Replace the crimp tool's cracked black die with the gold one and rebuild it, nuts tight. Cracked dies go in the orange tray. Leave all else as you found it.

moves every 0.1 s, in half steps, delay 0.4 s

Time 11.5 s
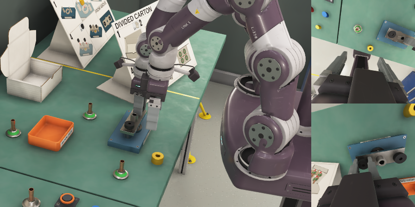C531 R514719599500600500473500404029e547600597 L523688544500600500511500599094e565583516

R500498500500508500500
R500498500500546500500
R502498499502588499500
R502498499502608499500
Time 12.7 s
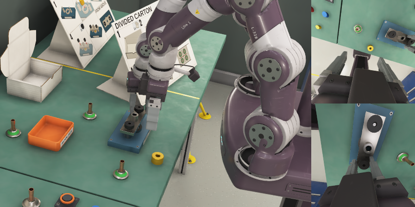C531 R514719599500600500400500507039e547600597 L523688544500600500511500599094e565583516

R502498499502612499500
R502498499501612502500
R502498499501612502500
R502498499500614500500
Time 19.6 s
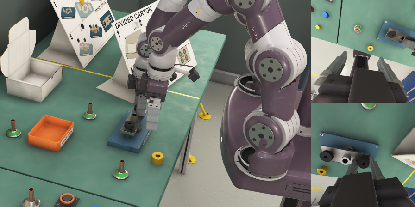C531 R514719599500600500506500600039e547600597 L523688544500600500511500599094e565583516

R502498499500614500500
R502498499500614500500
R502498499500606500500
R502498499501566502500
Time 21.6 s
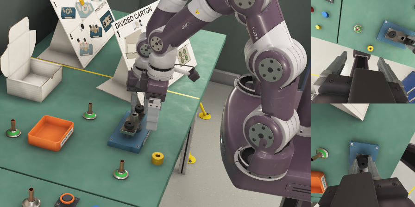C531 R514719599499600500596501527029e548600597 L523688544500600500511500599094e565583516

R504498499501386497500
R503498497501386497500
R503498497500386500500
R503498497500386500500
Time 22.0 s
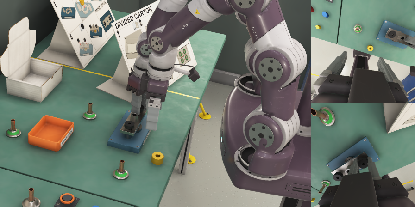C531 R514719599499600500544501590029e548600597 L524688545500600500511500599094e565583516

R502498495500386500500
R502498495500386500500
R502498495500386500500
R504498492500386500500
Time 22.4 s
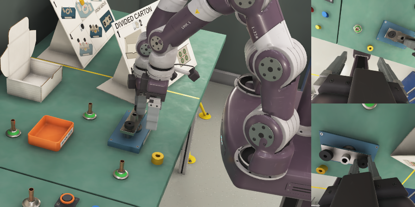C531 R514719599500600500464500593029e548600597 L523688545500600500511500599094e565583516

R504498492500386500500
R506498492499386498500e493498498 Le498502501
R506498492499386498500e494498500
R506498492499386498500e497500499
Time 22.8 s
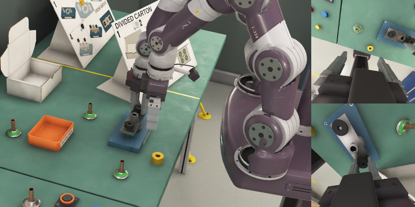C531 R514719599500600500407500536029e548600597 L523688545500600500511500599094e565583516

R508498493499386498500e500500500
R508498493499386498500e497500499
R507498495499392498500
R507498495499432498500
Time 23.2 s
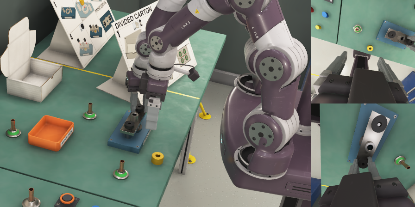C531 R514719599500600500411500455029e547600597 L523688545500600500511500599094e565583516

R507498495499474498500
hold
hold
R507498495499500498511
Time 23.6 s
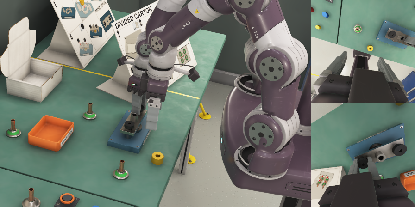C531 R514719599499600500468500405028e547600597 L523688545500600500511500599094e565583516

hold
hold
hold
R502500499500508500500
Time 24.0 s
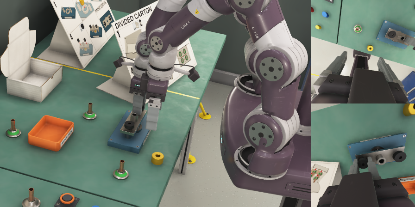C531 R514719599499600500473500404031e547600597 L523688544500600500511500599094e565583516

R502498499500546500500
R502498499501586502500
R502498499501606502500
R502498499500610500500
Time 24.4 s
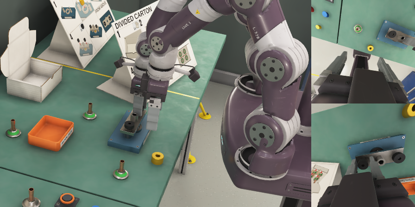C531 R514719598500600500472500404039e547600597 L524688544500600500511500599094e565583516

R502498499500612500500
R502500499502612499500
R502498499502612499500
R502498499500612500500
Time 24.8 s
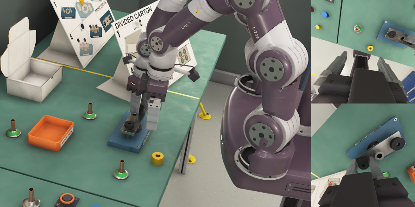C531 R515719599500600500422500438039e547600597 L524688544500600500511500599094e565583516

R502498499501610502500
R502498499501610502500
R502498499500610500500
R502498499500612500500
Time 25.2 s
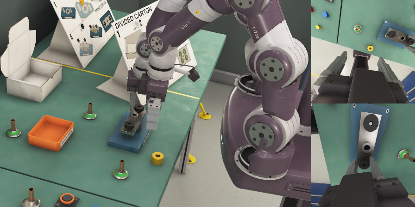C531 R514719599500600500401500516039e547600597 L523688544500600500511500599094e565583516

R502498499500612500500
R499498498500610500500
R500498500500610500500
R502498499500612500500
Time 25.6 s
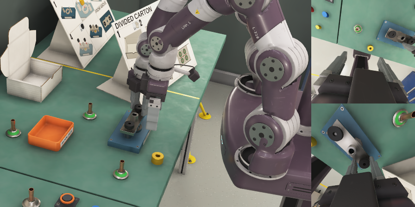C531 R515719599500600500444500583039e548600597 L523688544500600500511500599094e565583516

R502498499501612502500
R502498499501612502500
R504498499500610500500
R502500499500610500500
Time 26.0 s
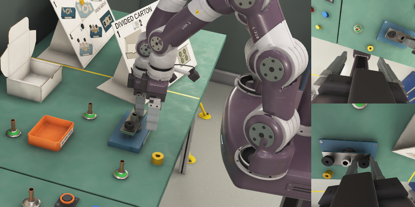C531 R514719599500600500522500598039e548600597 L523688544500600500511500599094e565583516

R502500499500610500500
R502498499500612500500
R502498499500612500500
R502498499503610501500
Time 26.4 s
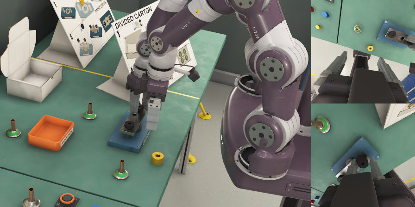C531 R515718599500600500586500551039e548600597 L523688544500600500511500599094e565583516

R502498499503610501500
R501498497501604502500
R501498497500566500500
R502498499500524500500
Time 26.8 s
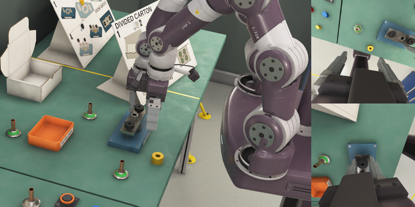C531 R514719599500600500596500471039e548600597 L523688544500600500511500599094e565583516

hold
R502498499500500500461
hold
hold
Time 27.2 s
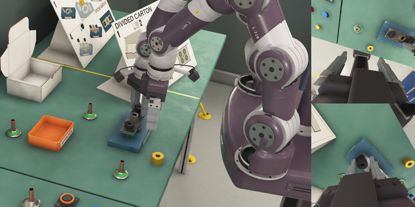C531 R514719598500600500563500422039e548600597 L523688544500600500511500599094e565583516

hold
hold
hold
R507500495500454500500
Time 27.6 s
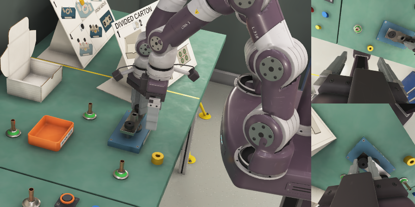C531 R514718599500600500563500422029e548600597 L523688545500600500511500599094e565583516

R507500495500408500500
R507498495499388498500
R505498496499388498500
R505498496499388498500
R505498496499386498500
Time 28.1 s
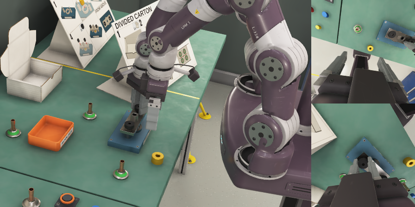C531 R514718599499600500578501438029e548600597 L523688545500600500511500599094e565583516

R505498496499386498500
R505498496499388498500
R505498496499388498500
R505498496501386497500
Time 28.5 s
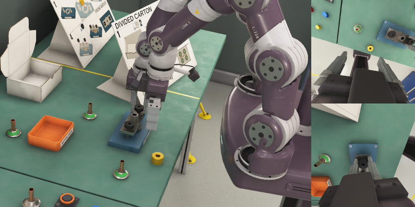C531 R514718599499600500599501514029e548600597 L523688544500600500511500599094e565583516

R505498496501386497500
R505498496501388497500
R505498496501388497500
R505498496501386497500
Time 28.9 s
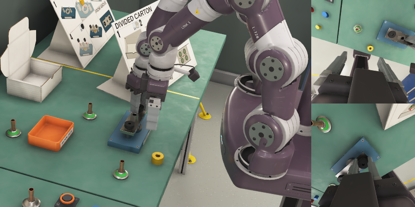C531 R514718599499600500558501582029e548600597 L523688545500600500511500599094e565583516

R505498496499386498500
R505498496499386498500
R505498496500388500500
R505498496500388500500
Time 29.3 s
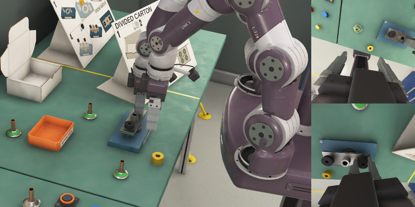C531 R514718599499600500480500598029e548600597 L523688545500600500511500599094e565583516

R505498496499386498500e491498499 Le498502501
R505498496499386498500
R505498496500388500500
R505500496500388500500
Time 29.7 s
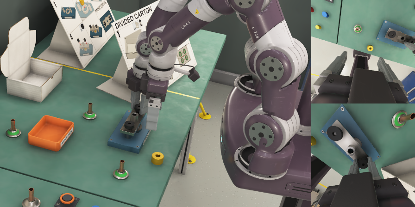C531 R514718599499600500415500552029e548600597 L523688545500600500511500599094e565583516

R505498496499386498500
R505498496499386498500
R505498496499388498500
R505498496500396500500
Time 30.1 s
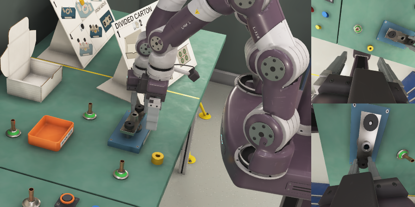C531 R514718599499600500404499473029e548600597 L523688544500600500511500599094e565583516

R505494496500432500500
R505492496
R505492496499494498500
hold
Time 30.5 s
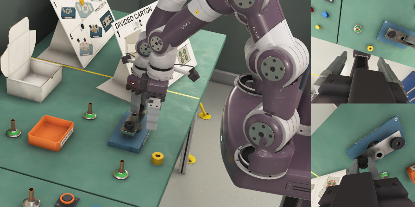C531 R514718599500600500453500412029e548600597 L523688544500600500511500599094e565583516

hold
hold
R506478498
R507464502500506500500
